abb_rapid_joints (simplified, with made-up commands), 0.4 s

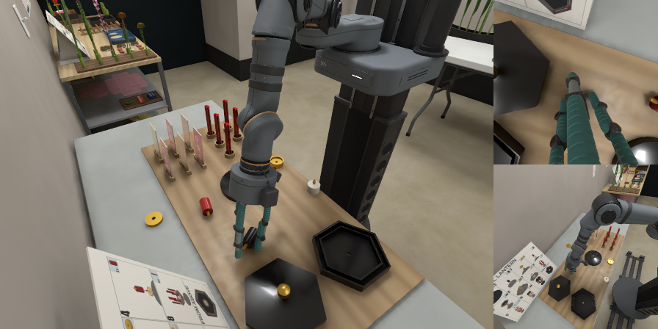R joints 7 -39 67 94 32 1 -60, 623 243 30, 27 18 -95, 85 -51 15, 48. Torso joints 839. Base. Camera 808 582 594, -39 -67 -63, -85 53 -3
MoveAbsJ [6.6,-39.1,66.5,94.2,31.6,0.7,-59.8], v10, fine, tool0;
g_MoveTo 47.9;
Set_torso [839.3];
Set_base [0.0,0.0,0.0];

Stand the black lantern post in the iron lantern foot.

MoveAbsJ [-20.8,-1.9,65.9,92.8,14.1,10.9,-56.8], v400, fine, tool0;
